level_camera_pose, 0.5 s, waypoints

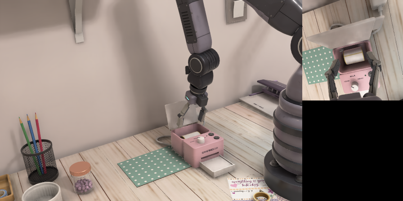R 71 442 924, -18 94 30, 89 3 45, 60. Camera 538, -4 37 93, 100 10 0
R518611481482594530589503545060

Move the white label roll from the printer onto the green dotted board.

R517624481482594529589503545059
